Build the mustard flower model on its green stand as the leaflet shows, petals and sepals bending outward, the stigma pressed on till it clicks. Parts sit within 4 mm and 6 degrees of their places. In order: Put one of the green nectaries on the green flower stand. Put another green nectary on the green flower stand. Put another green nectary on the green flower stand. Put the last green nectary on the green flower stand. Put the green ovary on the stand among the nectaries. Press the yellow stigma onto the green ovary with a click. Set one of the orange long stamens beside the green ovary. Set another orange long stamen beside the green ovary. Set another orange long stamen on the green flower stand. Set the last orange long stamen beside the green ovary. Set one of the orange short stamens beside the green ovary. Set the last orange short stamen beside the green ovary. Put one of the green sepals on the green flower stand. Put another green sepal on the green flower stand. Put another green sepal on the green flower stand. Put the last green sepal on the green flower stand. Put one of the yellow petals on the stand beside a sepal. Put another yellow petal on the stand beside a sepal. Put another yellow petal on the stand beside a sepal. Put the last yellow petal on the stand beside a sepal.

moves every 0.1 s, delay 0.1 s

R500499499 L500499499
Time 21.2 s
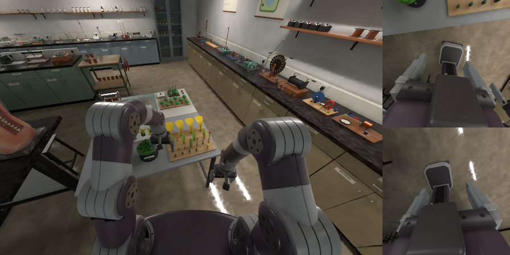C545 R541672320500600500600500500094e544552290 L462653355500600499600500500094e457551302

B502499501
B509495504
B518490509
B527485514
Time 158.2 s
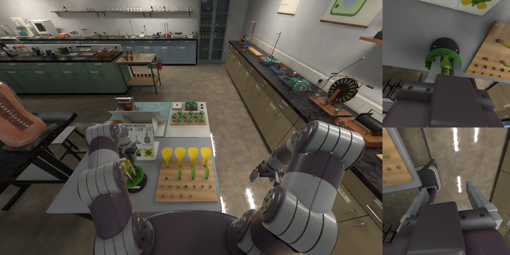C545 R595671320500600500600500500094e572556290 L404688361499599485600501500029e425585321

L501504499
L500504499
L500505499
L500505499
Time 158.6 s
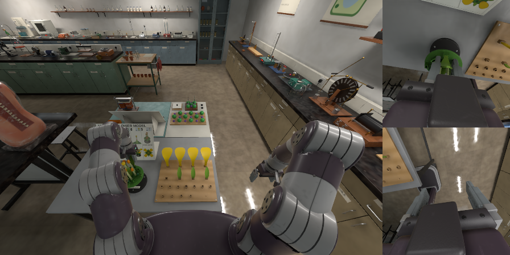C545 R595671320500600500600500500094e572556290 L404690361499599485600501500029e425587322

L500504499
L500504499
L500503499
hold
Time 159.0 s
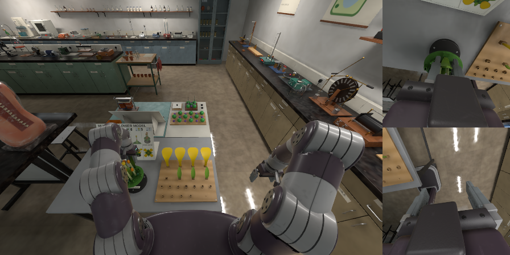C545 R595671320500600500600500500094e572556290 L404693361499599485600501500029e425589322

hold
L500500499500500500511
hold
hold
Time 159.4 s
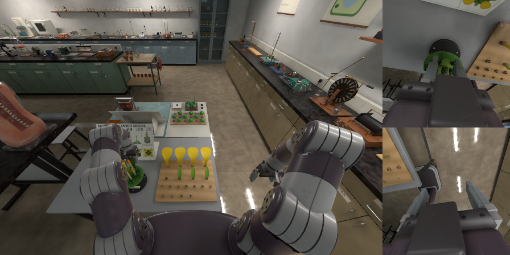C545 R595671320500600500600500500094e572556290 L404693361499599485600501500040e425589323

R500499499
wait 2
L501486501
L502473503
L509463503
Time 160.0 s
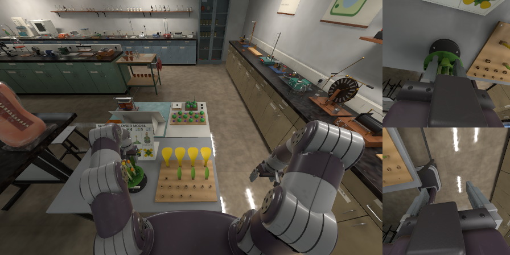C545 R595671320500600500600500500094e572556290 L404692361499599485600501500040e425588322

L519460501
L535464498500501501500
L550472494500501502500
L560483491500500501500
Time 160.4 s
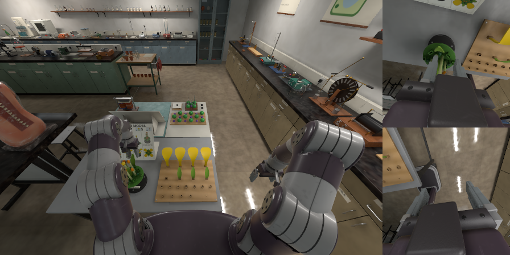C545 R595671320500600500600500500094e572556290 L413676362498599485600502500040e432576319

L565493488500499500504
L566503487500500499500
L566509487500500498505
L564516487499500497500
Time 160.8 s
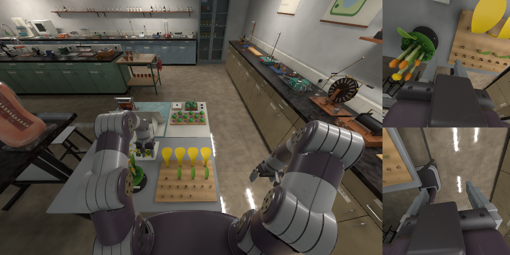C545 R595671320500600500600500500094e572556290 L442673357496599486600504499046e450568315

L562523486
L559531486498499497500
L554537487
L544545489499500498500
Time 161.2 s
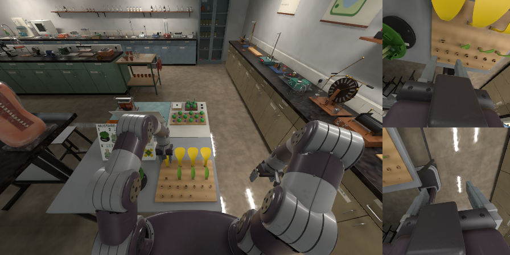C545 R595671320500600500600500500094e572556290 L465682352498599484600502500046e460572317

L534550492
L520546495500500498500
L508536497
L501524498
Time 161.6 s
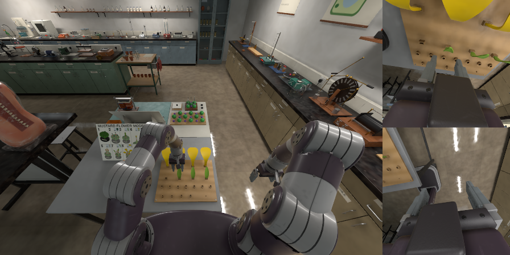C545 R595671320500600500600500500094e571556290 L480702349499598482600501500046e470586323

L499514499
L499506499
hold
hold
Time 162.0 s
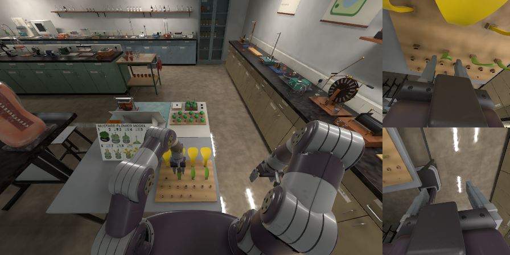C545 R595671320500600500600500500094e572556290 L481709349500599483600500500046e471592325

hold
L499500499
hold
L499500499
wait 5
L499508500
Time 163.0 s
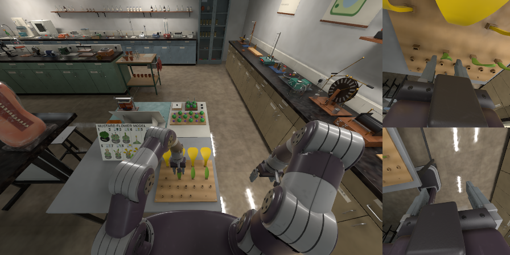C545 R595671320500600500600500500094e571556290 L481709349500599483600500500046e471592325

L499516500
L499515499
L499508499
L499503499500500500500
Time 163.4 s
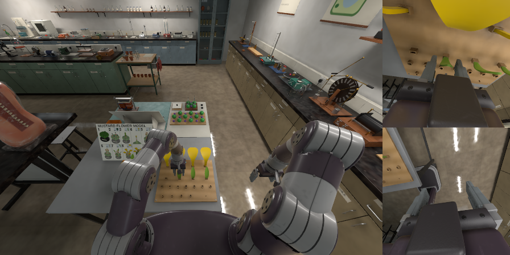C545 R595671320500600500600500500094e571556290 L480715348500598483600500500046e471597326

hold
hold
L499499500500500500460
L499499500500500500460
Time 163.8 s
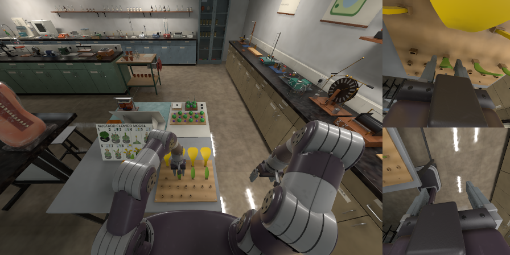C545 R595671320500600500600500500094e571556290 L480715349500598483600500500046e471598326

L499499499500500500462
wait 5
L500499499
hold
hold
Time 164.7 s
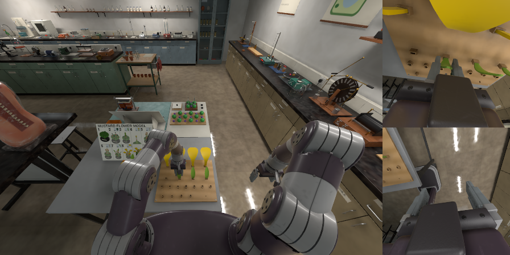C545 R595671320500600500600500500094e572556290 L480715349500598482600500500029e471598326

hold
L499496499
L499493499
L499491499
L499488498
